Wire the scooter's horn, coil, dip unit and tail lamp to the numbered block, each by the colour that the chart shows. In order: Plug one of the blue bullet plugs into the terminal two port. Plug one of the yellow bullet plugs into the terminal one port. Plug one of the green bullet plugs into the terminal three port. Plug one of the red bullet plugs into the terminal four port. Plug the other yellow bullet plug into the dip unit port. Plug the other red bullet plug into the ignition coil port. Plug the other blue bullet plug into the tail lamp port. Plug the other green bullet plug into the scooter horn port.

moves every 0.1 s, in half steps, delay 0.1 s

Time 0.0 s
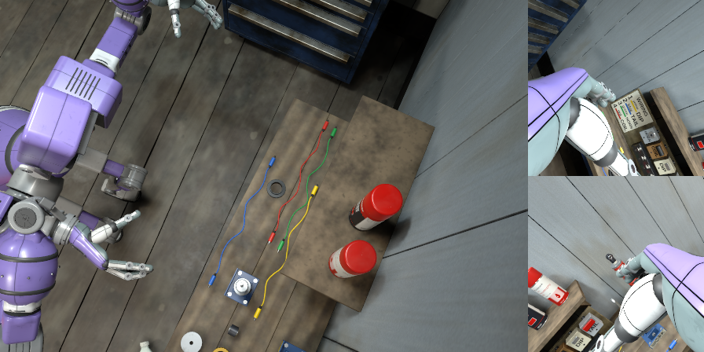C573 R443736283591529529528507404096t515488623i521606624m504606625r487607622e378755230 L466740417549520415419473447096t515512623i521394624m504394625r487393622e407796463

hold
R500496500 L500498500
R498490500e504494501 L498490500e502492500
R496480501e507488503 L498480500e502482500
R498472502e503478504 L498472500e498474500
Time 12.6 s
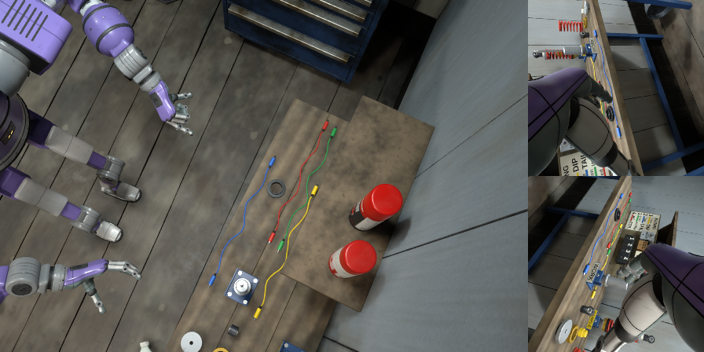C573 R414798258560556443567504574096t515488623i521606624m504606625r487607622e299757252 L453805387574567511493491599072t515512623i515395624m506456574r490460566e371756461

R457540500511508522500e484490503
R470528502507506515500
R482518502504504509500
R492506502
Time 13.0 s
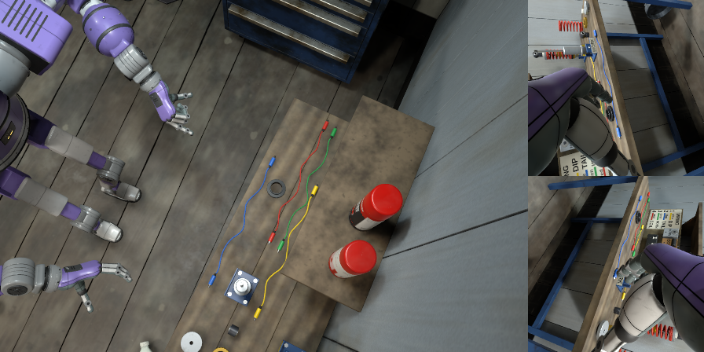C573 R407805259550566444570508571096t515488623i521606624m504606625r487607622e296755253 L453805387574567511493491599072t515512623i515395624m506456574r490460566e371756461

hold
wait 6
Rm500498500
Ri498500500m500481499r500489501
Ri496500500m500456485r500458494
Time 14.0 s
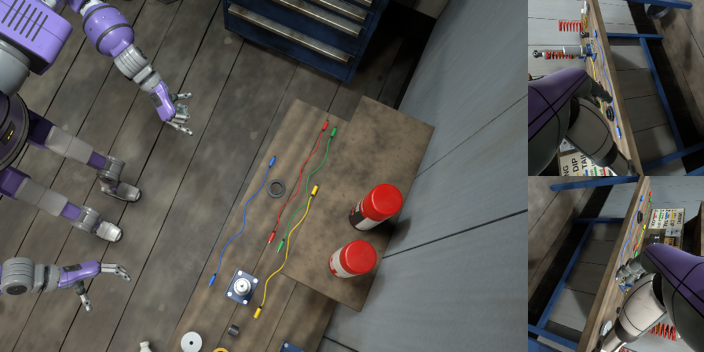C573 R406805259549566444570509571096t515488623i521606624m504605625r487606622e296755253 L453805387574567511493491599072t515512623i515395624m506456574r490460566e371756461

Ri495500500m502445462r502437467
Rm502459456r503450448
Ri498500500m502483469r503477456
Rr501497477
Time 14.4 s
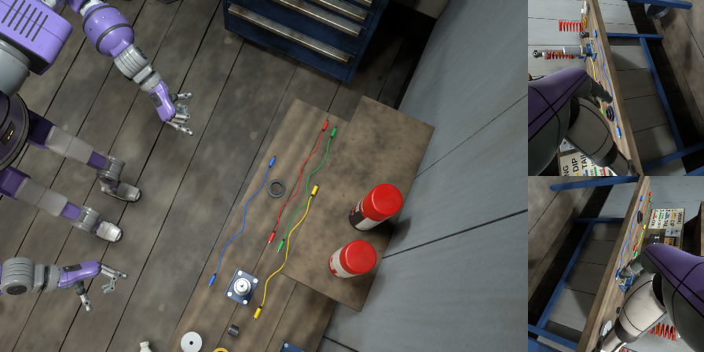C573 R406805259549566444570508571072t515488623i516604624m506545585r490540580e296755253 L453805387574567511493491599072t515512623i515395624m506456574r490460566e371756461

Rm500499494r500500492
Rm500500496
hold
hold
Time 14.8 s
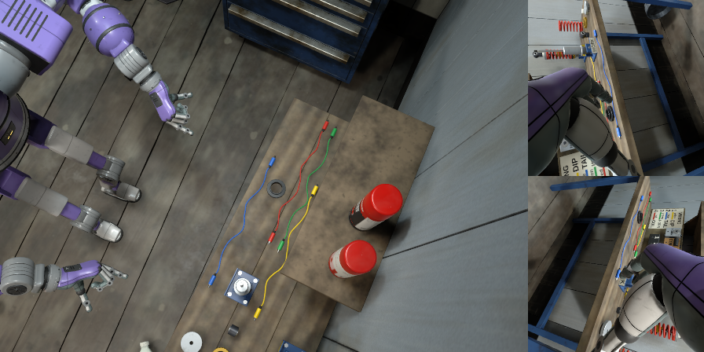C573 R406805259549566444570509571072t515488623i515606624m506544575r490540567e296755253 L453805387574567511493491599072t515512623i515395624m506456574r490460566e371756461

hold
R500496500t500501500i500499500 L500496500t500499500i500504501
R500494500t500506502i500494502 L500494500t500494502i500512502
Rt500512501i500489501 Lt500488501i500517497
Rt500514500i500485498 Lt500486500i500514494
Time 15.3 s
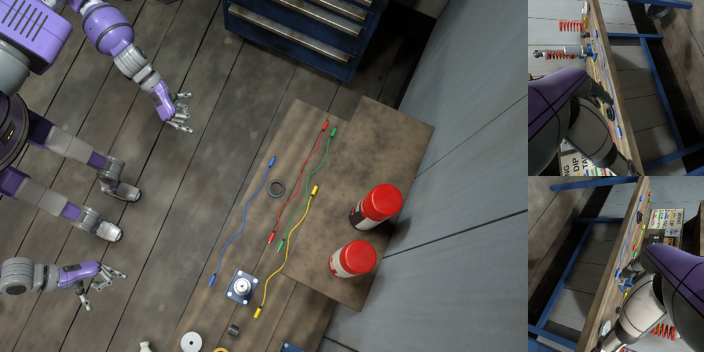C573 R406804259549566444570508571063t515494625i515599626m506544575r490540567e296755253 L453804387574567511493491599060t515506625i515407625m506456574r490460566e371756461

Rt500511498i500488496 Lt500489498i500511488
Rt500509493i500490489 Lt500491493i501511486
Rt500511486i500489484 Lt500489486i501511489
Rt501510485i501489487 Lt500490485i501510495
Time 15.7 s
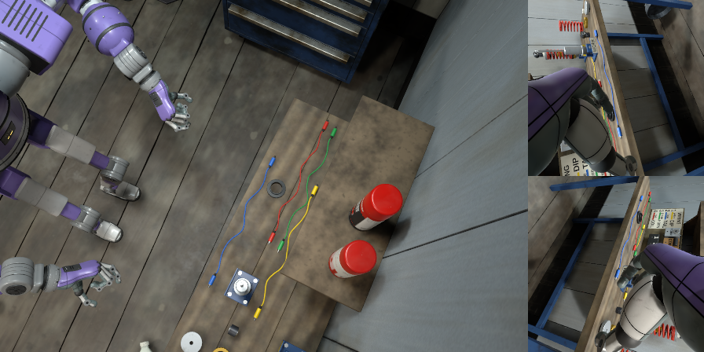C573 R406804259549566444570509571038t516510618i516581614m506544575r490540567e296755253 L453804387574567511493491599036t516490618i516424609m506456574r490460566e371756461

Rt501510489i501490494 Lt500490489i501509499
Rt501512495i501490499 Lt501489495i501505500
Ri501495500 Lt502490498i501504500
Rt500503499i501495500 Lt501497499i501503499 B505504499
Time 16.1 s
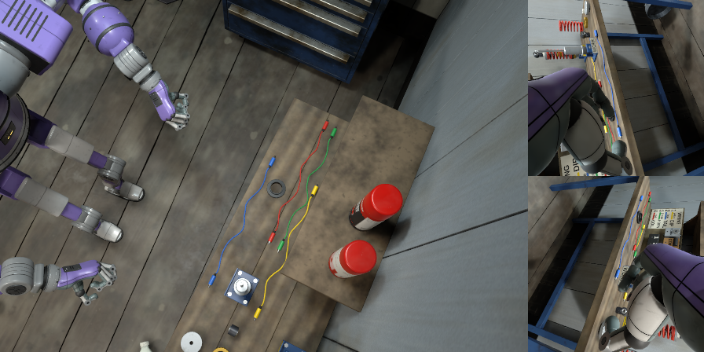C573 R406804259549566444570509571018t517523607i517569608m506544575r490540567e296755253 L453804387574567511493491599018t517477607i517432608m506456574r490460566e371756461

Lt500494498i501510496m500500498r500499498 B512509497
Rt500499500i500498500 Lt500501500i500501500m500501500r500499500 B520515496
Rt501502500 Lt500498500m500500501 B527521494
Rt501504500 Lt500495499i500502500m501500500r500500499 B533526493
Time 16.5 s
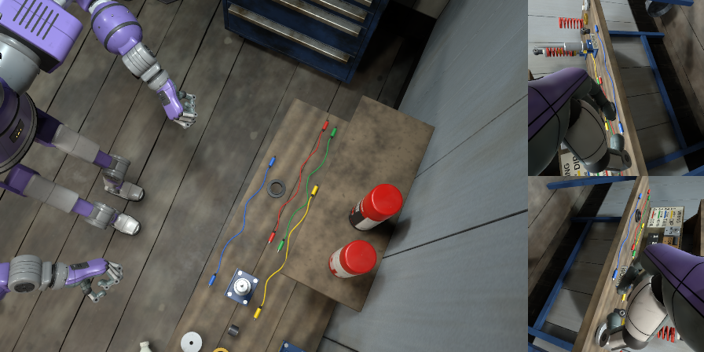C573 R414804261549566443570508571016t517524606i517567608m506544575r490540567e304755256 L463804388574567510494491599014t517475606i518435607m506457574r490459566e381756463

R502500500t500501499i500498499r500500499 Lt500498500i499498500m500500501r500501500 B538530492
Rt500505498i501493497m500500497r500500498 B541532491
Rt500501500i500498500m500500499r500501500 Lm500500501r500500501 B543533490
Rt500505499i500496499m500500498r500501498 Li500499501 B545534490
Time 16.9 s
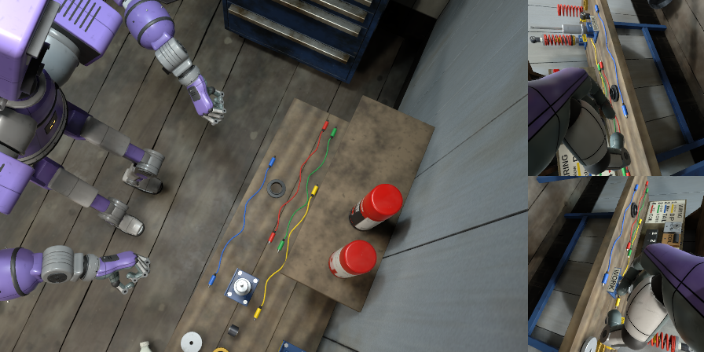C573 R433804266547566442572508569010t517528605i518563606m506544572r490540565e323755264 L485804392574567508497491600012t517472606i517434607m506457575r490460566e406756469

Rt500499501i499504501m500500502r500500501 B544534490
B544534490
B540531491
B535527493
